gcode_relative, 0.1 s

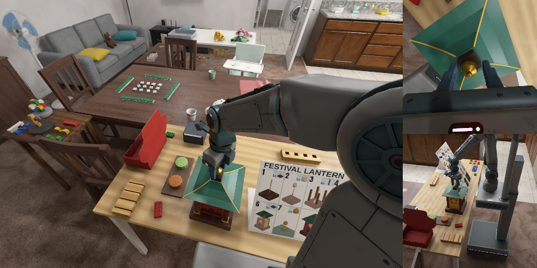R 360 195 267, -2 0 -100, 88 -47 -1, 45. Base. Camera 4 169 775, 70 16 -69, 23 -97 0

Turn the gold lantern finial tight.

G91 G1 X0.0 Y0.0 Z0.0 A0.2 B0.1 C12.8 S44.7
